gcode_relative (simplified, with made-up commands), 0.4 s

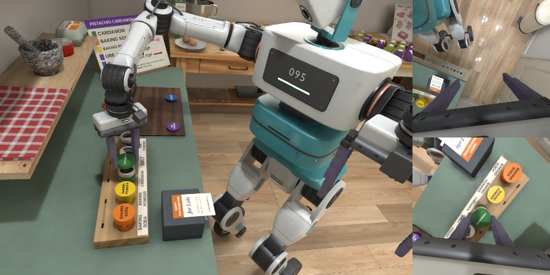R 519 -241 123, 0 1 -100, 100 -3 0, 54. L 348 301 331, 0 0 -100, 0 100 0, 128. Base. Camera 757 314 684, -56 -56 -62, -76 64 11

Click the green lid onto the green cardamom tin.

T1 G91 G1 X-0.2 Y-0.8 Z-17.2 A0.0 B0.0 C0.0 S44.2
